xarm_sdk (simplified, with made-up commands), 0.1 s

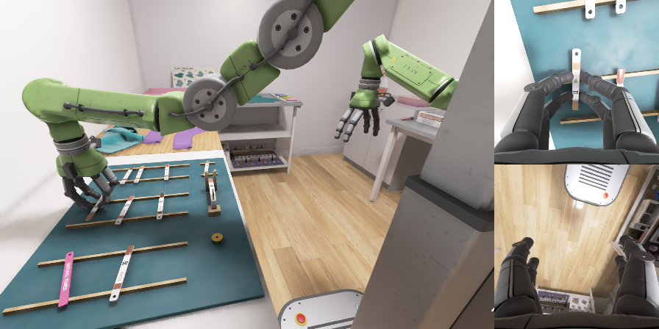R 332 -70 136, 0 0 -100, -28 96 0, 126, tips 18 -74 147, 18 74 147, -18 74 147, -18 -74 147. L 221 727 32, 14 -1 -99, -12 -99 -1, 9, tips 18 13 147, 18 -12 147, -18 -13 147, -18 13 146. Base. Camera -317 451 370, 88 -18 -44, -19 -98 2
right.set_servo_cartesian([332.3, -70.5, 136.0, 179.9, -0.1, -163.7])
right.set_gripper_position(850)
right.move_thumb(18.4, -73.8, 146.7)
right.move_index(18.4, 73.7, 146.7)
right.move_middle(-18.4, 73.7, 146.7)
right.move_ring(-18.4, -73.7, 146.7)
left.set_servo_cartesian([221.4, 727.1, 32.4, -179.6, -8.1, -7.1])
left.set_gripper_position(60)
left.move_thumb(18.4, 12.5, 146.5)
left.move_index(18.4, -12.4, 146.6)
left.move_middle(-18.4, -12.8, 146.9)
left.move_ring(-18.4, 13.0, 146.4)
base.move(0.0, 0.0, 0.0)

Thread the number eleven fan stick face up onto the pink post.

left.set_servo_cartesian([221.4, 727.0, 32.3, -179.6, -8.1, -7.1])
left.set_gripper_position(1)
left.move_thumb(18.4, 7.6, 146.5)
left.move_index(18.4, -7.4, 146.6)
left.move_middle(-18.4, -6.8, 146.9)
left.move_ring(-18.4, 8.0, 146.4)
base.move(-0.2, 0.0, 0.0)
